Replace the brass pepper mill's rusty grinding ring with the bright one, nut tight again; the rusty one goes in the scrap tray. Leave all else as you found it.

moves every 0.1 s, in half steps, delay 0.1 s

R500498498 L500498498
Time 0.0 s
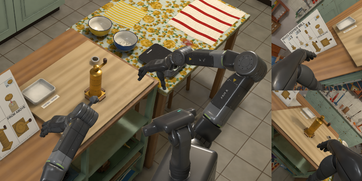C546 R551849598500600499410500543096t515488623i521606624m504606625r487607622l472604602e629768546 L463836509500600500590500457096t515512623i521394624m504394625r487393622l472396602e462804423

R500486498 L499496480500512500500
R500468498 L500494452500532500500
R500440496 L497494418500554500500
R500418494 L496492394502574500500
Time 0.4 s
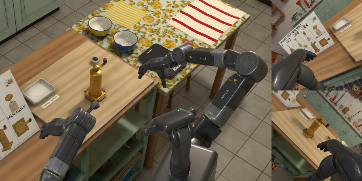C546 R551845599500600499410500543096t515488623i521606624m504606625r487607622l472604602e630767545 L463836503500600499582500443096t515512623i521394624m504394625r487393622l472396602e460805417

R502406496 L495490380502584500500
R502404498e507492480 L497490376500586498500
R502416500e503494486 L497490378498588498500
R500438500e500494490 L497490380500588500500
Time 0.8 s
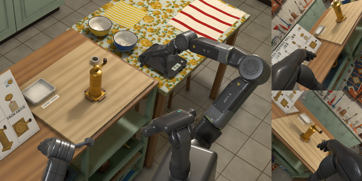C546 R551825598500600500410500543096t515488623i521606624m504606625r487607622l472604602e631765540 L462834478500600500536500407096t515512623i521394624m504394625r487393622l472396602e459814387

R500464500 L496492394500578500500
R500484498 L496494414500564498500
L498494444500542498500
L499496474500520498500
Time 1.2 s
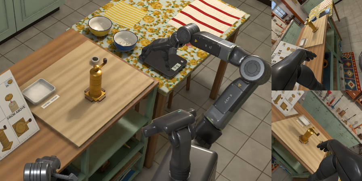C546 R551819598500600499410500543096t515488623i521606624m504606625r487607622l472604602e631764538 L461833458499600501485501401096t515512623i521394624m504394625r487393622l472396602e465822368

hold
hold
hold
hold
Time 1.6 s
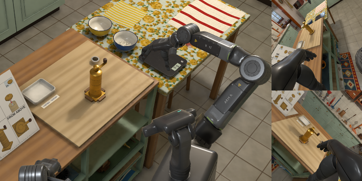C546 R551819598500600499410500543096t515488623i521606624m504606625r487607622l472604602e631764538 L461833456500600501481501402096t515512623i521394624m504394625r487393622l472396602e466823367

R498498500500500502500
R494500500498500506500
R490502500497498512500
R484504501495498518500
R478506501493498524500e519528519
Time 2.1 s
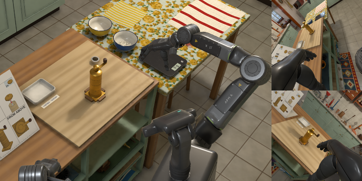C546 R550819598495600498410497543096t515488623i521606624m504606625r487607622l472604602e632766539 L461833456500600501481501402096t515512623i521394624m504394625r487393622l472396602e466822367

R472506501491498530500e521534523
R464504500491498534500e525544529
R458504500490498540500e526554537
R454502500488498545500e524564541
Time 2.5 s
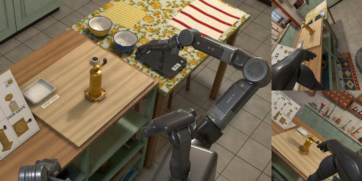C546 R543821598475596492411480542096t515488623i521606624m504606625r487607622l472604602e637773544 L461833456500600501481501402096t515512623i521394624m504394625r487393622l472396602e466822367

R448500502486500547500e520572547
R440496501484502549500e514578551
R434494499480504551500e506584556
R430492495478504549500e496588556
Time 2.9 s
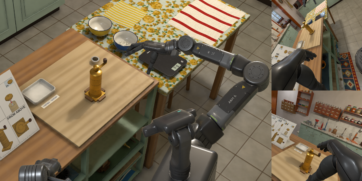C546 R533820599448584484420459544096t515488623i521606624m504606625r487607622l472604602e641788554 L462833456500600501481501402096t515512623i521394624m504394625r487393622l472396602e466822367

R424492493476504545500e484590559
R415492488474506541500e471592561
R407492478472506537500e457590562
R402492466469504531500e440584561
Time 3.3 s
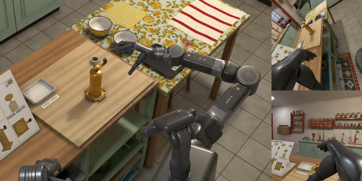C546 R514818597421555473441443557096t515488623i521606624m504606625r487607622l472604602e638806567 L461833456500600500481500402096t515512623i521394624m504394625r487393622l472396602e466823367

R396494454469502523500e426574559
R391496443471502513500e412560556
R389498433470500505500e400552550
R389500427472500497500e390536545
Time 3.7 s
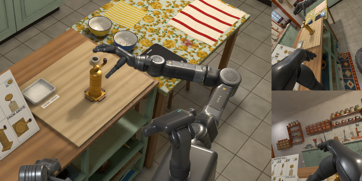C546 R495816590413535466452446569096t515488623i521606624m504606625r487607622l472604602e623822579 L461833457500600500481500402096t515512623i521394624m504394625r487393622l472396602e466822367

R391502427473502487500
R397502428479504477500
R405510430481506469500e375486515
R417514431486508463500e378472505
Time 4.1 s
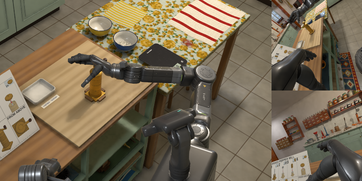C546 R469818573415534459449467579096t515488623i521606624m504606625r487607622l472604602e598827586 L461833457500600500481500402096t515512623i521394624m504394625r487393622l472396602e466822367

R431514433490510456500e380462495
R445518432496510452500e387454487
R461516430502510450500e395446478
R479510429506508450500e405440470
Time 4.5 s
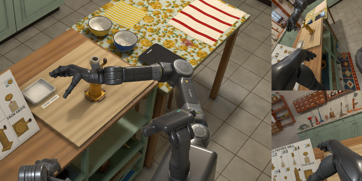C546 R455822561424552460447487584096t515488623i521606624m504606625r487607622l472604602e573820586 L461833456500600500481500402096t515512623i521394624m504394625r487393622l472396602e466823367

R495506430510508450500e414436464
R507504434516506451500e422434457
R517498437518506455500e432434453 Le500498500
R528494443518506457500e442436450
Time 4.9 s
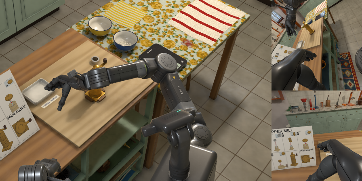C546 R452826546446577467450502587096t515488623i521606624m504606625r487607622l472604602e555806579 L461833456500600500481500402096t515512623i521394624m504394625r487393622l472396602e466822367

R534490451520504459500e450442450
R536486456520504461500e460446452
R538484460521504465500e462450450 L502498500
R537482466519504469500e472456455
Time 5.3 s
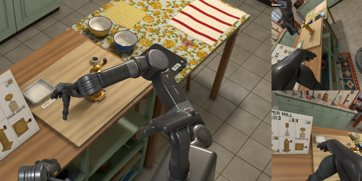C546 R460825534475595483455504589096t515488623i521606624m504606625r487607622l472604602e545794568 L461833456500600500481500402096t515512623i521394624m504394625r487393622l472396602e466822367

R535484473517504473500e478460459
R531484479513504479500
R525484483511502484500
R520488489509502488500
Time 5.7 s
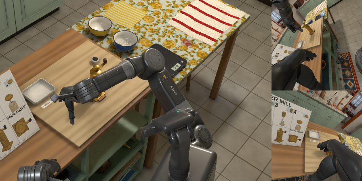C546 R466823529492600494458502591096t515488623i521606624m504606625r487607622l472604602e540785560 L461833456500600501481501402096t515512623i521394624m504394625r487393622l472396602e466822367

R514492493506502492500
hold
hold
hold
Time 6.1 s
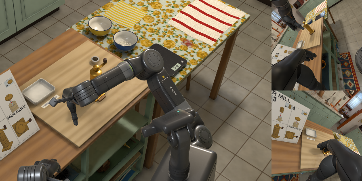C546 R470821527500600500459500591096t515488623i521606624m504606625r487607622l472604602e538783557 L461833456500600501481501402096t515512623i521394624m504394625r487393622l472396602e466822367

hold
R504498500
R506496500
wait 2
R502498502
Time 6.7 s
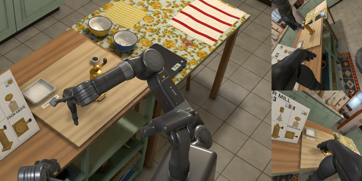C546 R470820527500600500459500591096t515488623i521606624m504606625r487607622l472604602e539783557 L461833456500600501481501402096t515512623i521394624m504394625r487393622l472396602e466822367

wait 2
B502497498
B507489494
B513478488
B520468482
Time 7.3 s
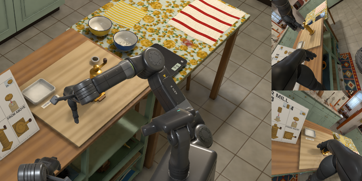C546 R471820530500600500460500592096t515488623i521606624m504606625r487607622l472604602e539783560 L461833460500600501480501402096t515512623i521394624m504394625r487393622l472396602e465822370

B525458476
B529452473
B531447470
B532447470
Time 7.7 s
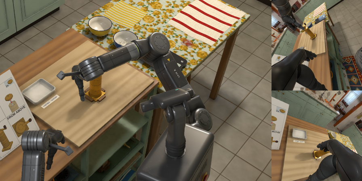C546 R475820557500600500466500594096t515488623i521606624m504606625r487607622l472604602e546784582 L460833487500600501474501404096t515512623i521394624m504394625r487393622l472396602e458822398

B532446470
B530449471
B527454474
B523462478
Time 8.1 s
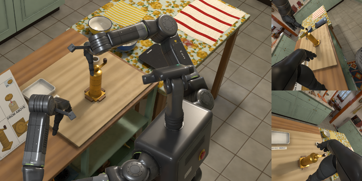C546 R484821596500600500476500597096t515488623i521606624m504606625r487607622l472604602e555783611 L462833528500600500464500407096t515512623i521394624m504394625r487393622l472396602e452822435

B518472485
B514482490
hold
hold
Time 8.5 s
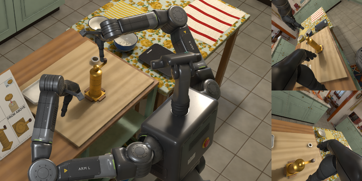C546 R492820614499600499480501598096t515488623i521606624m504606625r487607622l472604602e562783626 L468832547499600500460500408096t515512623i521394624m504394625r487393622l472396602e450822456

hold
hold
hold
hold
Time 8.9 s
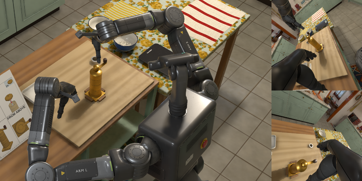C546 R490819611500600500480500598096t515488623i521606624m504606625r487607622l472604602e560783626 L465832544500600501460501408096t515512623i521394624m504394625r487393622l472396602e450823456

hold
hold
hold
hold
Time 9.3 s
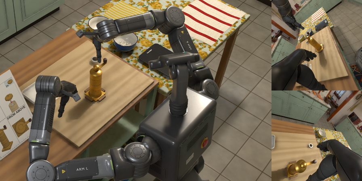C546 R490820612500600500480500598096t515488623i521606624m504606625r487607622l472604602e560784626 L465833545500600501460500408096t515512623i521394624m504394625r487393622l472396602e450823456

hold
hold
Li501500500r500508501l500501501
Li502500500m501500500r500538496l502520507
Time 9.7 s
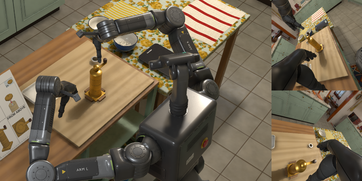C546 R490820612500600500480500598096t515488623i521606624m504606625r487607622l472604602e560784626 L465833545500600501460500408096t515512623i521394624m504394625r487393622l472396602e450823456

Li502500500m502500500r502563471l505552499
Lr502554450l507563471
Lr502527451l505542452
Lr501505473
